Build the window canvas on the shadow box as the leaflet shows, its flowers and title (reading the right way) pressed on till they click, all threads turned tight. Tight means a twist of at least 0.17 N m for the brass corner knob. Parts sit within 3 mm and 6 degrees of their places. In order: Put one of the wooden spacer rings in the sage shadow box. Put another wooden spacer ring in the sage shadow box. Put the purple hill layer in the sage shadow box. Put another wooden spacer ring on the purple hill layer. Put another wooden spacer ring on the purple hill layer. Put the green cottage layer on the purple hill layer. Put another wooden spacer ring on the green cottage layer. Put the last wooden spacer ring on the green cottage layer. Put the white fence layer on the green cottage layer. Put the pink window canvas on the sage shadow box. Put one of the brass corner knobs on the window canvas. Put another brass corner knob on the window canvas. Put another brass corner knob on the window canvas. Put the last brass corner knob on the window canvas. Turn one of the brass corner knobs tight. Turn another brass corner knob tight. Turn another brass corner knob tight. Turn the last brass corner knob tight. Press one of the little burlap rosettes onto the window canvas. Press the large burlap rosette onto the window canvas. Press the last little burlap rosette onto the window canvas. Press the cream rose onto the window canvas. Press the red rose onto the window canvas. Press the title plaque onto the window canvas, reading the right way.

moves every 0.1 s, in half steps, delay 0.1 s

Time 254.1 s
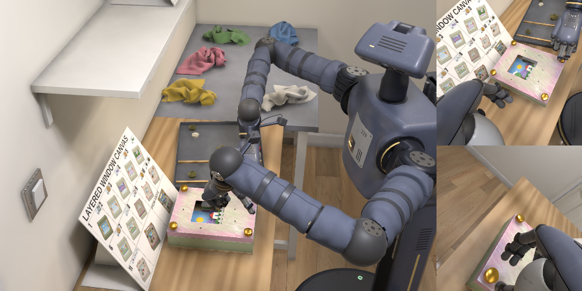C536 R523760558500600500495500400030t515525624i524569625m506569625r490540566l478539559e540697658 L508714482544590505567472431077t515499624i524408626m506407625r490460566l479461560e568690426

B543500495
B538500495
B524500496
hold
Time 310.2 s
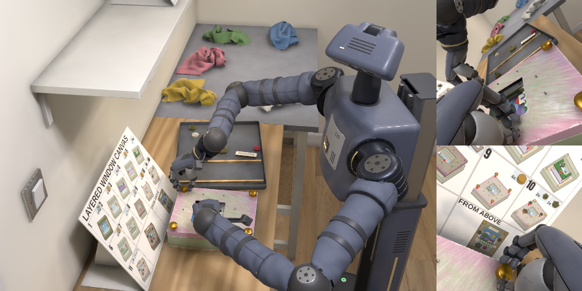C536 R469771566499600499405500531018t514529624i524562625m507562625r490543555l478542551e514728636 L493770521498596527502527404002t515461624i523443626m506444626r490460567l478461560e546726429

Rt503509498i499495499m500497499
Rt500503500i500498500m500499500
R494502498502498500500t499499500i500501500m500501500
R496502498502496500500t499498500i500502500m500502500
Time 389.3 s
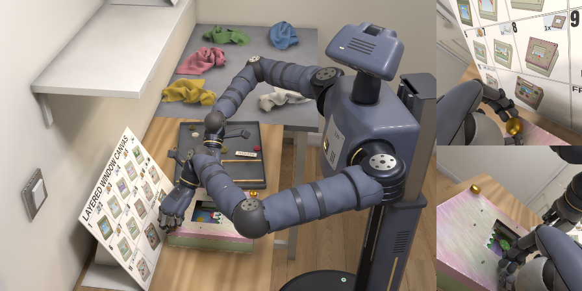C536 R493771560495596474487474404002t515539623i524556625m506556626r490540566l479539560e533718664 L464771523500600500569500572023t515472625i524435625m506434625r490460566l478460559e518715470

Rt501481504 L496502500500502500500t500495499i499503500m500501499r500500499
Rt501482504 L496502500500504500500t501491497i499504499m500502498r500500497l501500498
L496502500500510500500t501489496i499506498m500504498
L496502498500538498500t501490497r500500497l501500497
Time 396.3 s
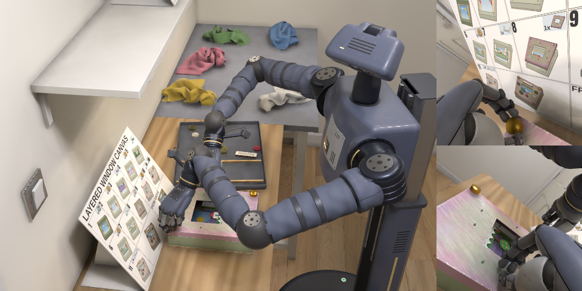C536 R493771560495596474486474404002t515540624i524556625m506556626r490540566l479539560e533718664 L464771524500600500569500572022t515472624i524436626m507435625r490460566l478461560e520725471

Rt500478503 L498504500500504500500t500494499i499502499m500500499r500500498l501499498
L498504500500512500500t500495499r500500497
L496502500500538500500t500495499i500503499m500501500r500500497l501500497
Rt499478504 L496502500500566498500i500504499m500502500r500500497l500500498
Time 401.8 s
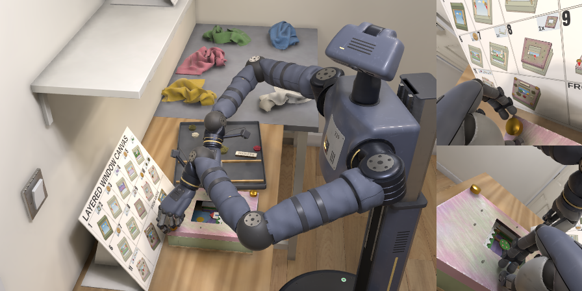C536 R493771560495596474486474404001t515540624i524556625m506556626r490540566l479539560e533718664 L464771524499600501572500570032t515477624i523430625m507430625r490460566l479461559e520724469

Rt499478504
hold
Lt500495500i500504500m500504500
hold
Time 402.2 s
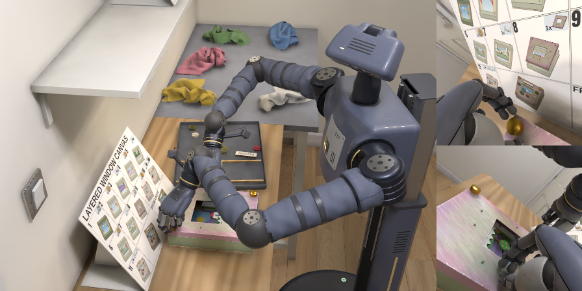C536 R493771560495596474487474404002t515539624i524556625m506556626r490540566l479539560e533718664 L464771523500600500569500572032t515477624i523430625m507430625r490460566l479461559e520724470

Rt499478503 Lt500495500i500504500m500504500
Lt500496500i500504500m500504500
Lt500499500i500504500m500504500
Lt500501500m500504501
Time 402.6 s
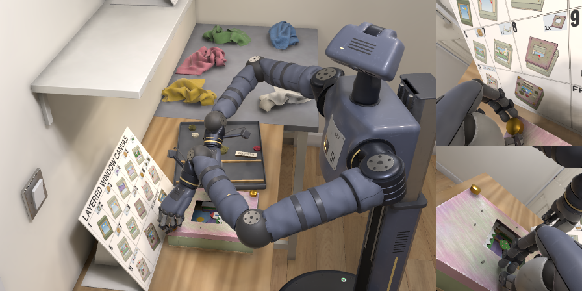C536 R493771560495596474487474404002t515539624i524556625m506556626r490540566l479539560e533718664 L464771523500600500569500572022t515472625i523435625m507434625r490460566l479461559e520724471

Rt499478504 L496502500500504500500t500496499i500500499m499500500
L498502500500506500500t500491498i500502499m500501499r500500498l500500498
Rt499477504 L498502502500522500500t501487497i499503499m500502498r500500497l501500497
L496502500500552498500t501489497m500503498r500500497e512488453
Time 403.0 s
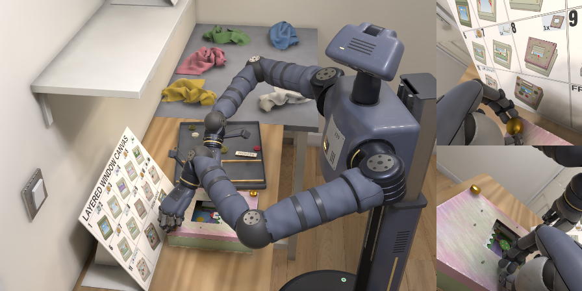C536 R493771560495596474487474404002t515539624i524556625m506556626r490540566l479539560e533718664 L464771523500600500571500570020t515471624i524436625m506436625r490460565l479461559e520724470

L496502500500578498500i499506499m500505499r500500497l501499497
L496502500500592500500r500500497
L496502500502596500500m500504499r500500497l500500498e532482422
L496502500502596500500r500500497l500500498
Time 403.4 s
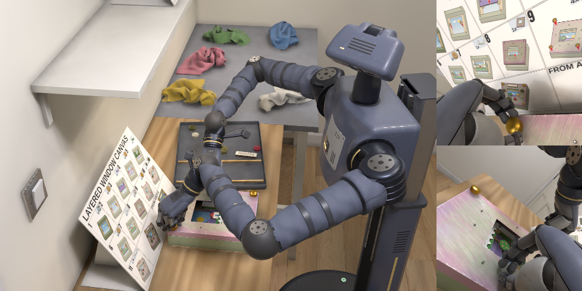C536 R493771560495596474487474404002t515539624i524556625m506556626r490540566l479539560e533718664 L464771523500600499596500527018t516470624i523436625m506437625r490460561l479460555e523722458

Rt500477503 L496502502500594500500
L496502502500588500500t500490497r500499497l500499498
L496502502502578498500
L496502502502570498500
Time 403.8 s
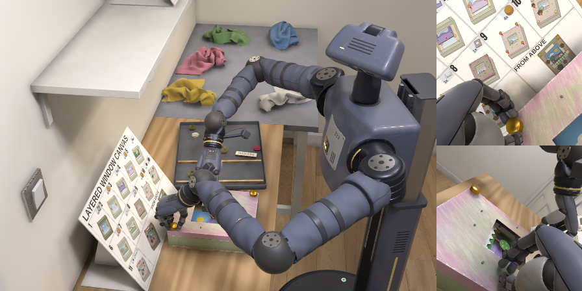C536 R493771559495596474487474404003t515538623i524556625m506556626r490540566l479539560e533718664 L464771523500600499592500461018t516470624i523436625m506437625r490460558l479460553e529718446

L496502502502566500500r499499499l500499499
Rt500478504 L498502502500564500500
L498502502500562500500
Rt500479504 L498502502500564500500t499490498r500498499
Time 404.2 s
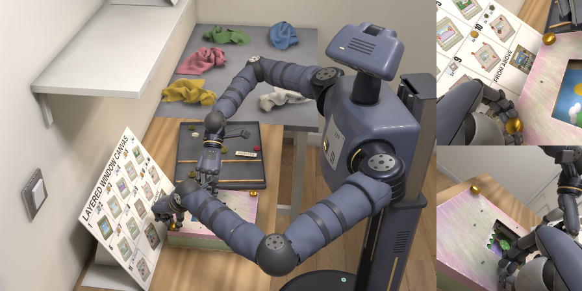C536 R493771559495596474487474404003t515538623i524556625m506556626r490540566l479539560e533718664 L464771523500600500562500422018t516470624i523436625m506437625r490458557l478459551e530718445

L498502502500568500500
Rt500480504 L498502502500572500500e477510542
Rt501480504 L498502502500574500500
Rt501481504 L498502502500572500500t497490497
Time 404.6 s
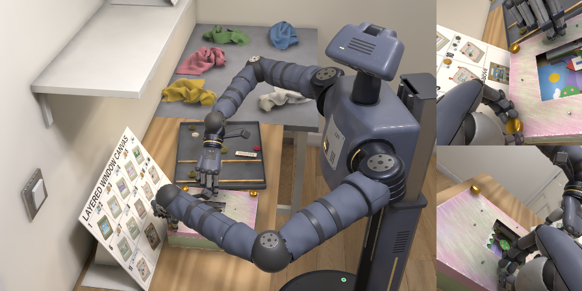C536 R493771560495597474487474404003t515539623i524556625m506556626r490540566l479539560e533718664 L464771523500600500519500402018t517470624i523437625m506438625r490457556l478458551e527721451

L498502502500564498500
L496502502498554500500t495490497i500504499
Rt501481504 L496502502498538500500
L496502502500518500500t494490497
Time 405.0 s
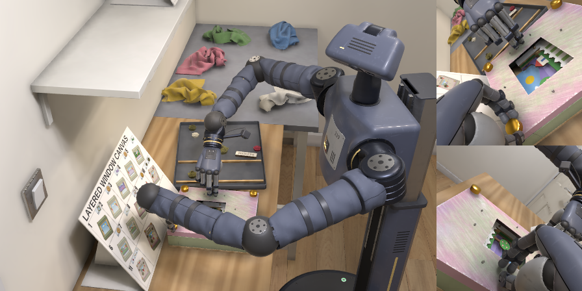C536 R493771560495597474486474404002t515539623i524556625m506556626r490540566l479539560e533718664 L464771524500600500472500404018t519470624i523438625m506437625r490457556l478458551e521721463

hold
Rt501481504
Lt493489497i500503499
Rt501482504 Lt496495498i500501499m500502499
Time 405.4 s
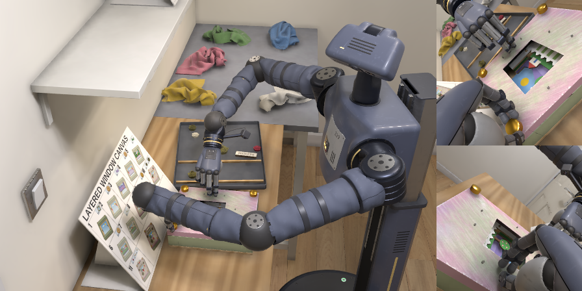C536 R493771560495597474487474404002t515539623i524556625m506556626r490540566l479539560e533718664 L464771523500600501465501406017t518470624i524438625m506437625r490457556l478458551e520720465

Lt501500500i499500500m500501500
L496502502498498500500t500501500i500498500m500499500
L496502502498494500500t500502500i500497500m500497500
L496500500498484500500t499503500i500496500m500495500e508494479
L496500500500468500500t498504499i500494500m500495500r500501502l500501501
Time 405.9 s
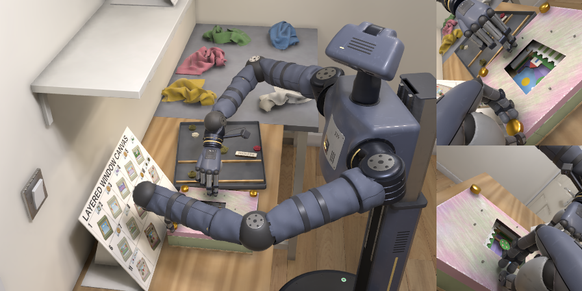C536 R493771560495596474486474404001t515540623i524556625m506556626r490540566l479539560e533718664 L464771524500600500468500405023t519473625i524436625m506435625r490457556l478458551e520720465

Rt500480504 L496500498500454500500t496504499m500496500r500504503l501503503
L496502498500444500500t497502500r500501505l501502505
L496504498500438500500r500501503
Rt500480504 L498504498500436500500i500499501r500499505l500500502e526492448
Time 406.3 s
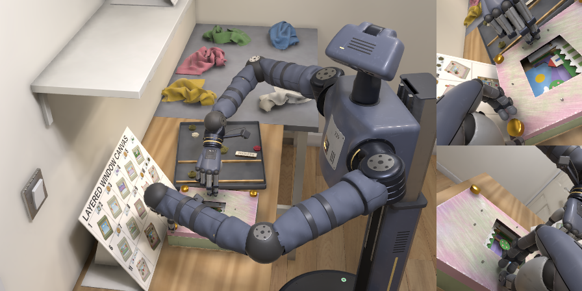C536 R493771560495596474486474404001t515540624i524556625m506556626r490540566l479539560e533718664 L464770524500600500503500400032t516477624i524431625m506430625r490459560l479461555e524721456

L498504500500440500500t499499500l500500502
Rt500479504 L498504502500448500500
L498504502502464500500r500500502l500500502
hold
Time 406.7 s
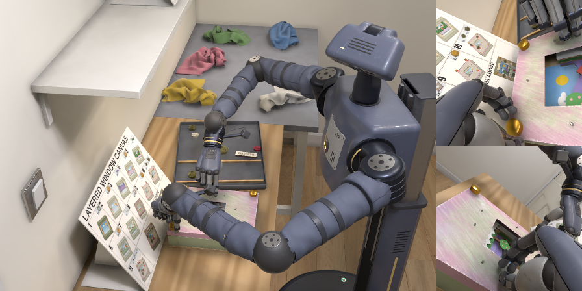C536 R493771560495596474486474404002t515540624i524556625m506556626r490540566l479539560e533718664 L464771524500600500542500409032t515477624i524430626m506430625r490459564l478461557e528719447

Rt500478503 L496502500500496500500l500500502
Lr500501501
hold
Lt500492500i500510500m500507501
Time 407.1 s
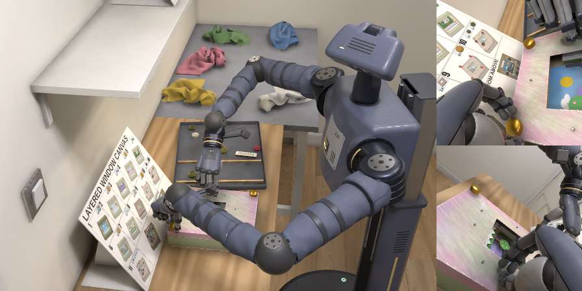C536 R493771560495596474487474404002t515539623i524556625m506556626r490540566l479539560e533718664 L464771524499600500546500411031t515477624i524430626m506430625r490459566l478461559e529718446

Lt500496499i500503499m500501500l501500500
Rt500478504 Lt501482495i499510497m500508497r500500498l501500498
Lt500501500i500506500m500505500r500500501l501500500
Lt500503501i500498501m500503501r500500501
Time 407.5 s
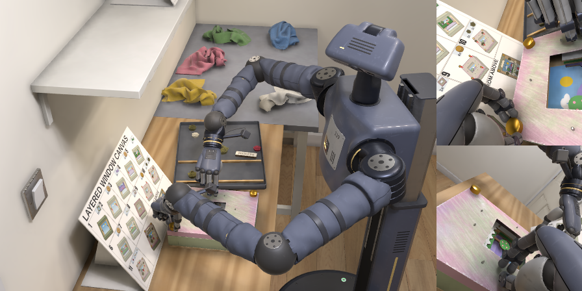C536 R493771560495596474487474404002t515539623i524556625m506556626r490540566l479539560e533718664 L464771523500600500546500411019t515470623i524437624m506436624r490460565l479461559e529718446

Lt501492498i499502499m500502499r500500501
L496504500t503473490i498509495m500508495r500500497l500500498
L496504500500502498500t503471489i498513495m499511494
L496502500500504498500t503472489m499512495r500500497l501500497
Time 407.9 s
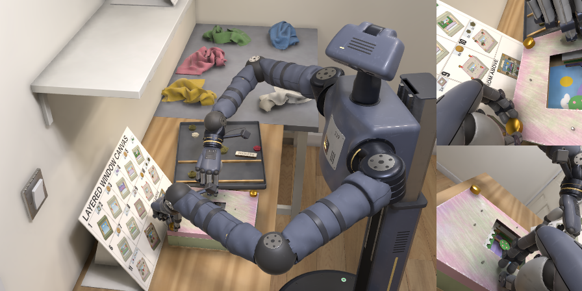C536 R493771560495596474487474404002t515539623i524556625m506556626r490540566l479539560e533718664 L464771523500600500546500411017t516469623i523437624m506437624r490460564l479461558e529718446

Rt500479504 L496502502500504500500t503470487i498515495m499514494r500500497l501499497
L496502502500508500500t503466484i498517494m500515493r500500497
L496502502500512500500t503464482i497518493m500516492r500500497l500500498
L496502502500516500500r500500497l500500498
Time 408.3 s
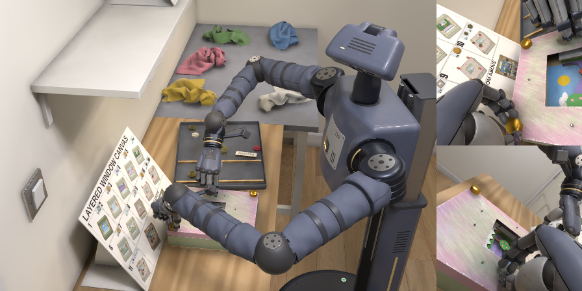C536 R493771560495596474487474404002t515539624i524556625m506556626r490540566l479539560e533718664 L464771523500600500541500409016t516468623i524437625m505438624r490460561l479460555e529719446

L496502502500520500500t503465483l500500498
L496502502500518500500e493498510
Lt501465483m500515493r499499498l500499498
hold
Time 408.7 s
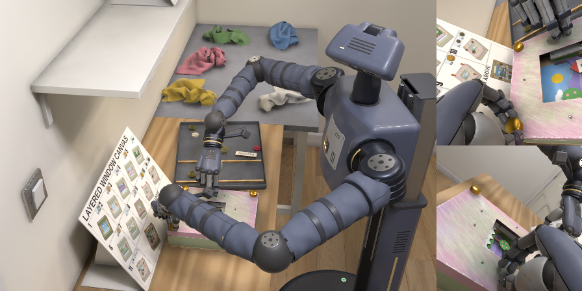C536 R493771560495596474487474404002t515539624i524556625m506556626r490540566l479539560e533718664 L464771523499600500530500405016t518468623i522437625m505439624r491460558l479460553e528719448

Rt500478503
Lt499465482r500499499l500499499
hold
L496502502500502498500
L496502502500504500500r500498499
L496502502500506500500
